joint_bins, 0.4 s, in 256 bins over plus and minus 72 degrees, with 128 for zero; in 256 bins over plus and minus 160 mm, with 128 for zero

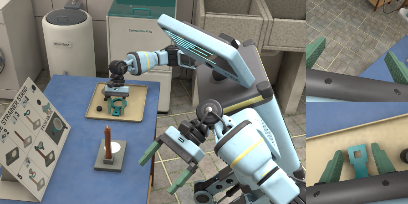R joints 92 51 -66 90 -82 75 -55, 550 -234 23, 1 51 -86, 100 -3 -1, 52. L joints 80 111 -3 138 81 -98 -108, 338 486 391, 62 54 -56, 65 -76 -1, 110. Torso joints 379. Base. Camera 340 1121 1091, 2 -80 -59, -100 -5 3

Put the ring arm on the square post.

128 128 128 128 127 128 128 28 128 128 128 128 128 128 128 255 128 128 128 128
